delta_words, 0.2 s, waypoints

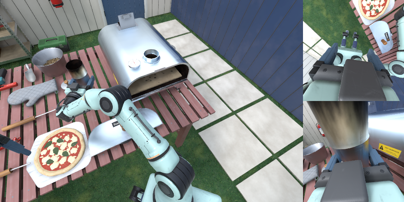R -360 581 561, 7 5 100, 100 0 -7, 80. L -316 348 56, 0 100 0, 32 0 95, 94. Camera 790, 0 82 58, 100 0 0

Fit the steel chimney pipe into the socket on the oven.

R up 3 tipaway 0 close 10 L right 0
